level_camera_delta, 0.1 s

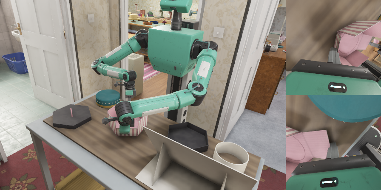R -67 725 1186, 1 99 -15, -2 15 99, 0. L -65 667 835, 0 88 47, -1 -47 88, 0. Base. Camera 753, 2 48 88, 100 -4 0

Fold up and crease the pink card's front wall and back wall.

R500500500500500500501 L499504539513500499500 B500500500
